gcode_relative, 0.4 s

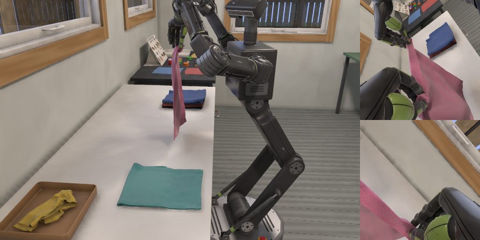R 368 -117 1298, 1 -5 -100, 100 -1 1, 0, tips 18 34 124, 21 50 126, 5 43 123, -13 47 122, -28 49 109. L 371 102 1300, 8 1 -100, -4 100 0, 0, tips 17 -50 122, 22 -66 125, 5 -64 125, -13 -59 122, -27 -62 109. Base. Camera 511 1527 1534, -9 -92 -38, -100 10 0

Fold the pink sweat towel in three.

T1 G91 G1 X-1.4 Y6.0 Z0.9 A-0.2 B0.0 C0.0 S0.0
T2 G91 G1 X-1.4 Y6.0 Z-0.1 A-0.2 B0.0 C0.0 S0.0
M100 (base) -3.9 75.4 -8.5
